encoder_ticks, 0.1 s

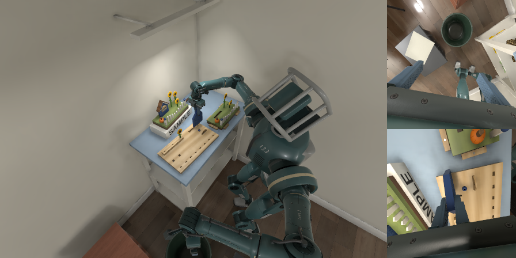R joints 71 83 -61 106 -90 99 -23, 385 -441 168, 0 0 -100, -71 71 0, 14. L joints -38 129 37 96 119 -81 28, 460 341 239, 0 0 -100, 0 -100 0, 110. Torso joints 410. Base. Camera 427 508 1060, 0 -66 -75, -100 7 -6
2850,2997,1350,3257,1028,3179,1792,14,1620,3515,2470,3137,3406,1132,2361,110,410,0,0,2048

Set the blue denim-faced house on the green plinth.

2828,3110,1350,3314,1066,3143,1738,0,1620,3515,2470,3138,3406,1132,2361,110,410,0,0,2048
